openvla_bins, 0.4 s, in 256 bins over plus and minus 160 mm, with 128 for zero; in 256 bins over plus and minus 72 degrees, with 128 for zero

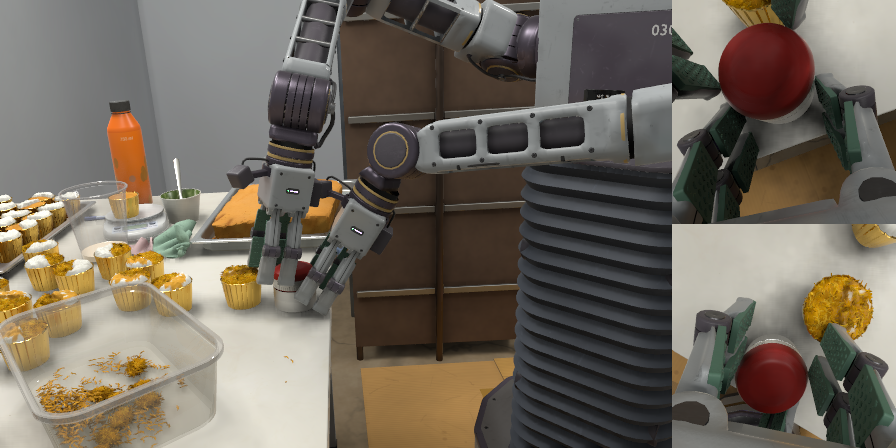R -92 58 825, -19 95 23, -32 -28 90, 57. L -26 91 843, -49 81 32, 10 -32 94, 59. Camera 383, -6 -95 -32

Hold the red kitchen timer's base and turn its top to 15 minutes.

128 126 137 130 163 140 107 128 128 128 128 128 128 114
